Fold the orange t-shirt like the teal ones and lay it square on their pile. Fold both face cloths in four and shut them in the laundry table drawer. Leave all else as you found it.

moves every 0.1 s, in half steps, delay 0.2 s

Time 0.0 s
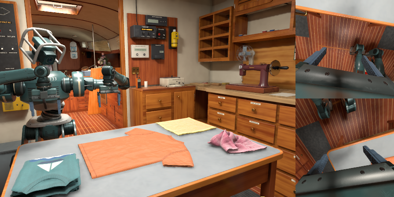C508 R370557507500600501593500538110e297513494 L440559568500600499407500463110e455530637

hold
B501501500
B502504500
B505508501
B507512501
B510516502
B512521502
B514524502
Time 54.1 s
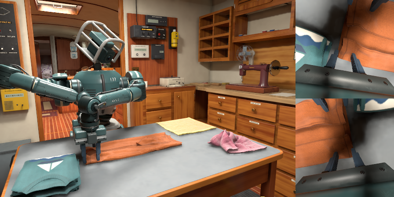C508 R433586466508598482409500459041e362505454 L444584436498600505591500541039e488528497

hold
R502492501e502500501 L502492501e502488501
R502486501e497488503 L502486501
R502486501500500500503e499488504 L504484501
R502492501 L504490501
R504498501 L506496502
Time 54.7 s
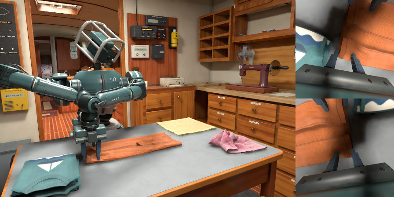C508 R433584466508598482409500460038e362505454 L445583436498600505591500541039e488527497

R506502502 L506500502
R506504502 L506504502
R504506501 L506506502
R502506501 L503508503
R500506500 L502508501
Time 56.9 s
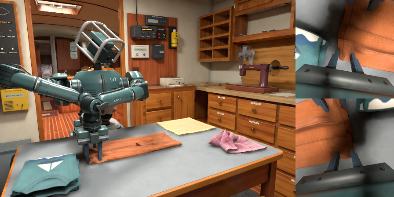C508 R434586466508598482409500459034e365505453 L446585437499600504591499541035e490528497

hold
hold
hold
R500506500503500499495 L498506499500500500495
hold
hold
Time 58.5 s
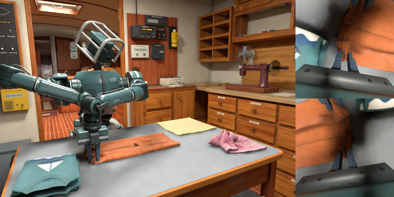C508 R435586467508598482409500459016e364506453 L446585437498600505591500541017e490528497

hold
hold
hold
R500506500502500501496 L498506499501500503497
L498506499501500503497
L500506500500500500500
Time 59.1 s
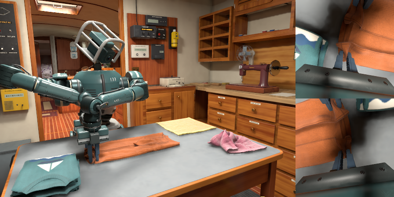C508 R434586466508598482409500459012e364506453 L446585437498600504591500541012e490528497

hold
L500506500500500500495
L498506499502500501495
hold
R498506499
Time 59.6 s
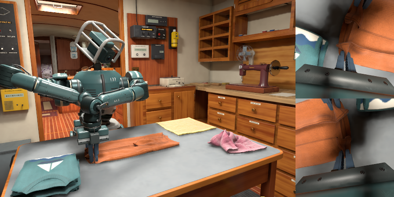C508 R435586467508598483409500459008e364506453 L446585437498600504591500541006e491528497

hold
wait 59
R500496500 L500496500
R500484500 L500486500
R502476501500500500495 L502476501
R502472501 L504472501
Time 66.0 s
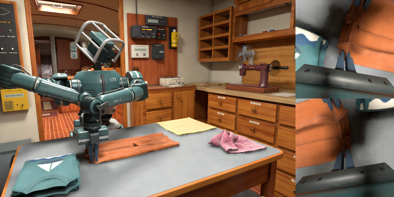C508 R434586467508598483409500459007e364505453 L446585437498600505591499541006e490528497

R504470501 L504470501
R504470501 L504470501
R508468503499500502500 L506468502499500502500
R509466503499500504500 L509466503497500503500
R513464506e518470508 L513462506497500503500e525474507
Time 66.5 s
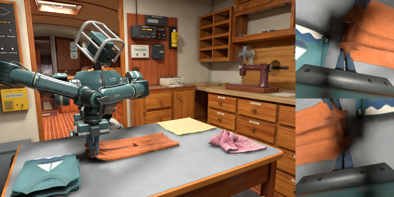C508 R435579467508598483409500459005e363502455 L447578437498600505591500541006e491524497

R516462508499500504500e521470507 L516462508499500504500
R520462509499500504500e525472507 L520460509499500504500
R522462510499500504500 L522462510499500504500
R524464510497500503500 L522462510499500504500
R524464510497500503500 L524464510499500504500
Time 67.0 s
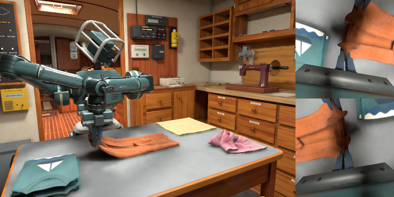C508 R439569468505598482409497459005e368496456 L451568439495600503591503541006e498519499

R524468510499500504500 L526468511499500504500
R524470510498502506500 L526470511498500506500
R526472511498500506500 L526470511498500506500
R528472512498500506500 L528472512498500506500
R530472512498500506500 L528472512498500506500
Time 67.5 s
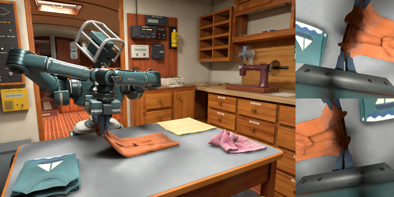C508 R445560471502598480409493459005e375490458 L457559442492600502591507541006e507515502

R532474513496500505500 L529474514498500506500
R533474515496500505500 L533474515498500506500
R531478515498500506500 L533476514498500506500e535488521
R520486509499500504500 L521486507
L508496503
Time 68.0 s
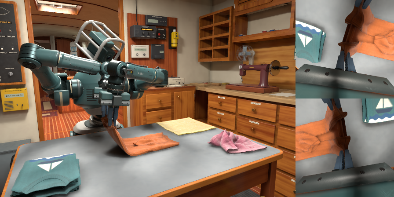C508 R453553475497597478409488460005e386485462 L465552445487599500591512540006e516513506

hold
hold
L500500500
hold
hold
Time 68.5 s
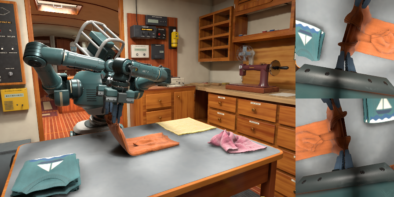C508 R455551476495597477410486460005e389485463 L467550446485599499590514540006e519512508

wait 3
B500503500
B499510500
B499517500
B499523500
B499528501
B498532501
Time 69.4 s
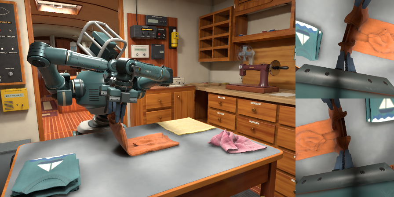C508 R460551478496597477410486460005e392485464 L472550449485599499591514540006e522512509

B498535500
B498536500
B498535500
B498533501
B498530501
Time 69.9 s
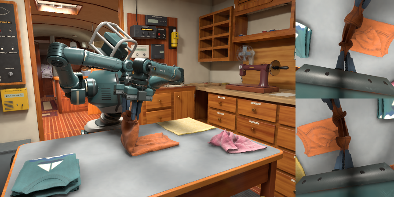C508 R475551486496597477410486459005e407485472 L487550457485599499590514540006e537512517

B499525500
B499519500
B499513500
hold
hold
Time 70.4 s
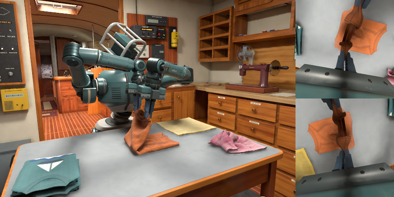C508 R487551492495597477410486459005e420485479 L499550463485599499590514541006e550512524

hold
hold
hold
hold
hold
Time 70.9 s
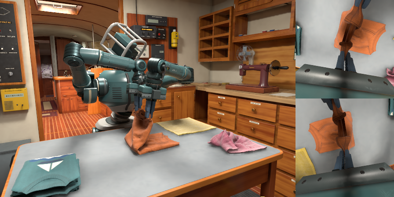C508 R488551493496597477410486459005e421485480 L500550464485599499590514541006e551512525

hold
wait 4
R516506503499500502500 L516506503499500502500
R530514506498500506500 L532514507498500506500
R538520507497500508500 L539520509497500508500
R533520507496500505500 L535520510497500508500
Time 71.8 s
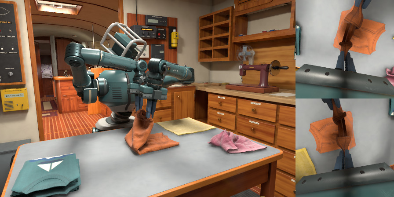C508 R490552493495597477410485459005e423485480 L502551464485599499590514540006e552512525

R531522509496500505500 L531522509496500505500
R529524508496500505500 L531524509496500505500
R529528508497500508500 L528528510498500506500
R526532509497500508500 L528532510497500508500
R526534509496500507500 L526534509496500507500
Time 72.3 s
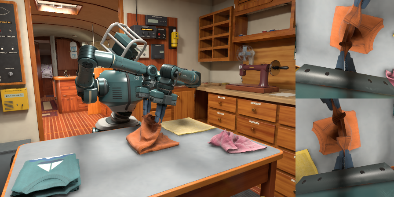C508 R498558495489596474411479460005e436487482 L511557466479598496589521540006e562517531

R525536508496500507500 L524536510496500507500e529520525
R521536507497500508500 L520536509497500508500
R517534506498500506500 L517534506497500508500
R513532505496500505500 L513534505498500506500
R511530506497500503500 L511532506499500504500
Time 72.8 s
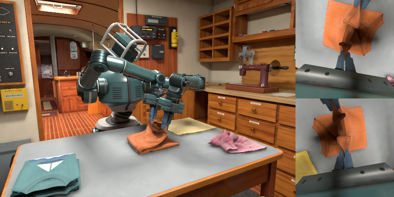C508 R504567497482594472412472461005e448492486 L517566468472596494588528539006e569523537

R511530506499500504500 L511530506499500504500
R509530503 L509528505
R508528503499500504500 L508526503497500503500
R505524504 L506526502
R503524503497500503500 L506524502499500504500
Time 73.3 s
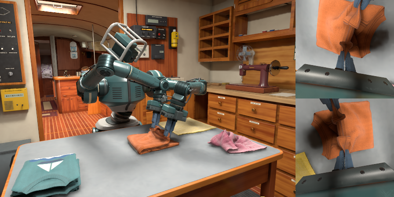C508 R507575498479593470413469461005e454496488 L520574469469595492587531539006e573529540

R502522501 L501522503499500504500
R502514501499500502500 L500514500
hold
L500500500
hold
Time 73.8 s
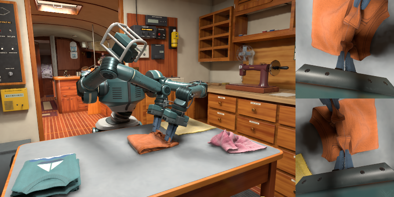C508 R508580499477592469414466462005e458500489 L521579469467594491586534538005e574533542

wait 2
R496500499501500498510 L498500499501500498510
R494498498502500494515 L494498498502500494514
R494498498504500495500 L493498496504500493500
R495498496504500495514 L493498496504500493511
R495498496504500493500 L495498496502500494500
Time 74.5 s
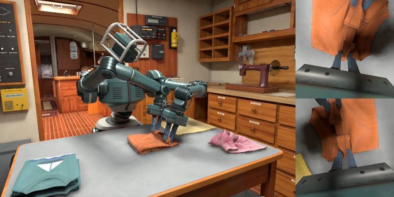C508 R507580498480593470413469462019e457499488 L520579469469595492587532538019e573532541

R494496498503500492512 L492496497502500494512
R494496498502500494500 L492496497503500492500
R494498498502500494500 L492498497504500493500
hold
hold
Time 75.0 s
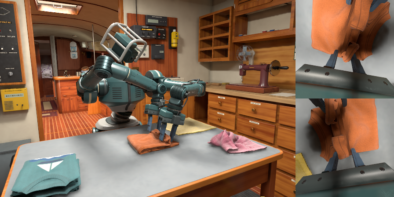C508 R506579498485595472412474461040e452498485 L518578468475597494588525539040e570530538

hold
R500504500505500491500 L500504500503500492500e492484491
R499508497508500484500 L498508499508500484500e480482478
R499510497509500480500 L496510499509500480500e474484476
R502508501509498480500 L499510502509500480500
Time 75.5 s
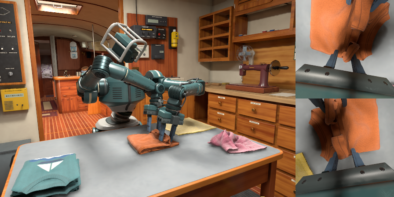C508 R506580498490596475410480460040e450498483 L518578468479598497589520540040e569529536

R504506501509498480500 L505506504509500480500
R506504502509500480500 L503504503509502480500
R508502503508500482500 L508502503508500482500
R511498506508500484500 L511500504508500484500
R516498508507500486500 L517498506507500486500
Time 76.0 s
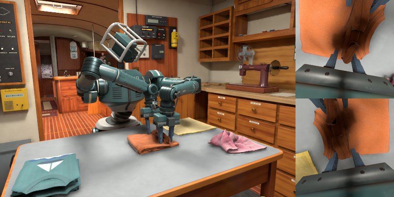C508 R507581497507598482409499459040e441499478 L518580469498600505591500541040e562525530

R520500509507500486500 L520498509507500486500
R522500510507500486500 L522498510507500486500
R524498510507500486500 L524500510507502486500
R526498511506500489500e508502503 L526502511
R526502511 L526502511501500496500
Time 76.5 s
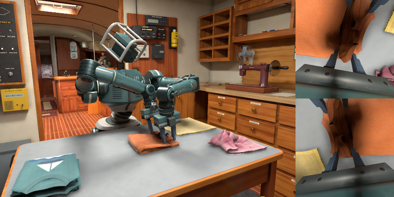C508 R511581500521597488410514459040e437502475 L523580471511599511590485541040e559523528

R528504512501500498500 L528502512501500498500
R530504512501500498500 L527504514501500496500
R530502512501500498500 L530504512
R528502512501500498500 L528504512
R524502510501500496500 L524504510501500498500
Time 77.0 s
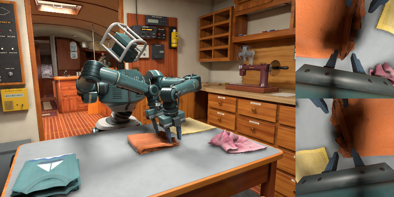C508 R518581502525596490410519460040e441503477 L530580474516598513590481540040e562523531

R520502509 L520502509
R513496505499500502500 L514496507499500502500
R509490503497500508500 L509488505498500506500
R508480503495500509500 L506478502497500508500e514486515
R506470502495500509500 L506470500497500509500
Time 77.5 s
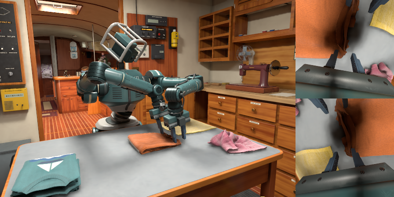C508 R524581504525596490410519460040e446504479 L535580476515598512590481540040e566523534

R502462501495500509500 L504462499495500509500
R502464501497500508500 L502462501495500509500
R502476501499500504500 L500476500
R500490500499500502500 L500490500
hold
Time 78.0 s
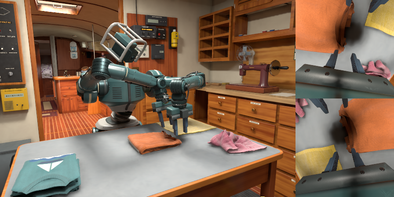C508 R525573505518598487409511459040e450500482 L536572476508599509591490540040e570520538

hold
R465502484 L465500484501500498500
R429502467501500498500 L431500468
R411500457501500496500 L414502462503500497500e433496443
R417500463501500496503 L421502464503500497503e431492449
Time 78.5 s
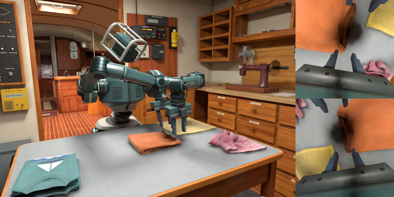C508 R520573503517598487409510459040e448499481 L532571474508599509591489540040e568519536

R425500466 L429500467501500496500
R431500468501500498500 L430500470
R436502472503500499500 L438502472501500498500
R440502473503500497500e427500490 L441502474501500498500
R447502475 L449502476501500498500
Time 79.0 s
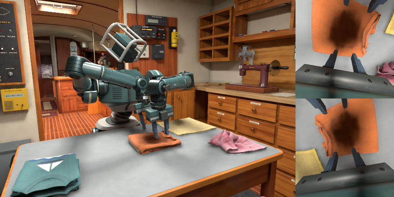C508 R500573494520597488410514459043e425498473 L512572466511599511591486540043e551519524

R452502479501500498503 L455502478501500496503
R458504481501500498500 L460504482
R463504483 L463504483501500498500
R469508485 L469508485499500497500
R472512488500500500500 L472512488
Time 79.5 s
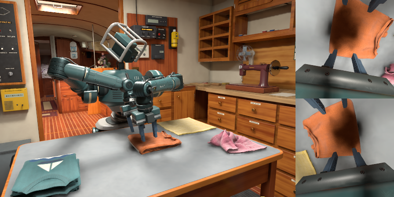C508 R487574488523597489410517460046e408499471 L500572460513598512590483540046e536520517

R474516491 L476516490
R478520490 L480520491
R486522493 L486522493
R491522497 L489522496
R494520498 L494520498
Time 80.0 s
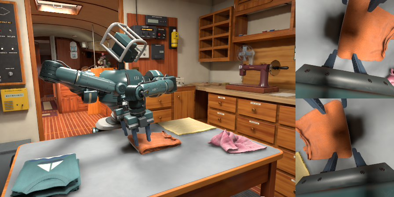C508 R480578486523597489410517460046e399502471 L493576458514598512590482540046e527522515

R498518499 L498518499
R500516500 L500518500
R500516500 L500518500
R500516500 L502516501
R500516500 L500516500
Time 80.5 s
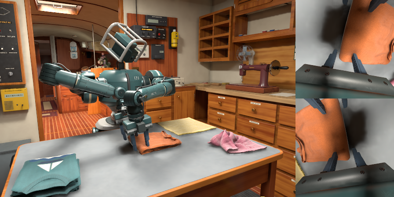C508 R479582485523597489410517459046e399505470 L492581457514598512590483540046e525525515

R500516500e504500499 L500516500
R500514500 L500514500e499500502
R500508500
L500506500
hold
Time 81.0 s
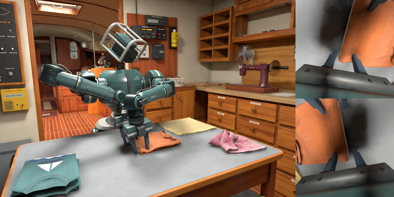C508 R479586485523597489410517459046e400506470 L492585457514598512590483540046e525527515

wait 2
R502504501503500497495 L504506501503500499495
R504504501504500495489 L506506502504500495490
R508506503504500493500 L508506503504500493500
R508504503503500492494 L509506503505500491484
R509504503503500491500 L511508504506500489500
R508504503506500489492 L513508505506500487481
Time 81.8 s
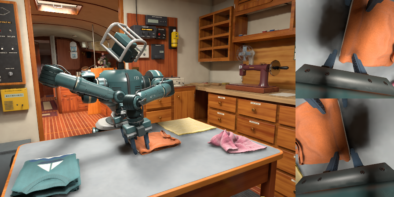C508 R479586485526596491411520460036e399507469 L492584457516598513590480540047e523527514

R509506503506500487500 L513506506506500487500
R508504503506500489495 L511506506506500487492
R509506503506500489500 L509506503506500489500
R509504503506500489494 L508506503505500491494
R509504503503500491500 L509506503505500491500
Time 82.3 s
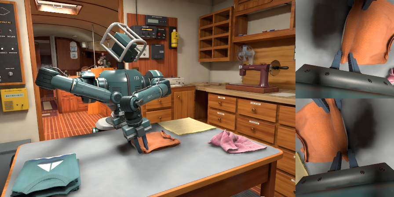C508 R481586486534594494413529461021e395510469 L494584458525595516587470539021e519527514

R508502503502500494494 L508506503504500493493
R508502503 L508504503
R506502502 L505504504
hold
hold
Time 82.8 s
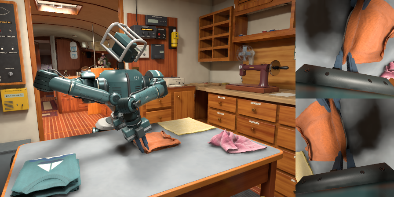C508 R483586487540592496415535462011e393511469 L495584459531593520585464538013e515527514

R500504500500500500496
L502504501499500502490
R500504500
L502504501500500500494
L500506500502500501495
